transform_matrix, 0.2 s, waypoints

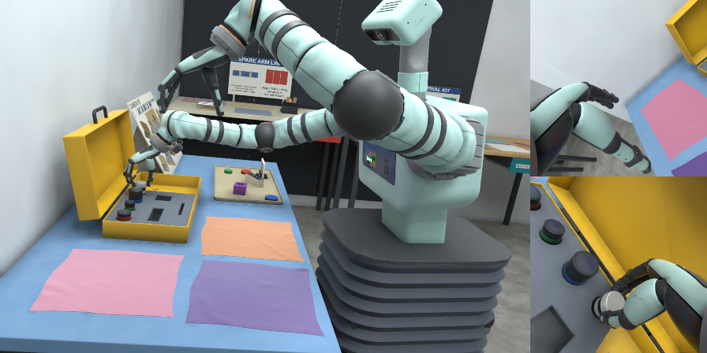R 673 -319 76, 0 -2 -100, 99 11 0, 29, tips 11 17 105, 17 57 105, 4 60 106. L 548 154 372, 0 0 -100, -100 0 0, 81, tips 13 10 103, 18 -89 104, 3 -90 105. Base. Camera 566 955 488, -19 -94 -28, -98 17 11
right matrix: -0.107 0.994 -0.001 0.673 0.994 0.107 -0.020 -0.319 -0.019 -0.003 -1.000 0.076; gripper: 0.029; thumb: 0.011 0.017 0.105; index: 0.017 0.057 0.105; middle: 0.004 0.060 0.106
left matrix: 0.001 -1.000 -0.002 0.548 -1.000 -0.001 0.001 0.154 -0.001 0.002 -1.000 0.372; gripper: 0.081; thumb: 0.013 0.010 0.103; index: 0.018 -0.089 0.104; middle: 0.003 -0.090 0.105
base: 0.000 0.000 0.000

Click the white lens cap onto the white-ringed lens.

right matrix: -0.106 0.994 0.000 0.673 0.994 0.106 -0.019 -0.319 -0.019 -0.002 -1.000 0.075; gripper: 0.014; thumb: 0.014 0.033 0.101; index: 0.016 0.049 0.103; middle: 0.004 0.053 0.103
left matrix: 0.001 -1.000 -0.001 0.548 -1.000 -0.001 0.000 0.154 0.000 0.001 -1.000 0.372
base: 0.001 0.001 0.000
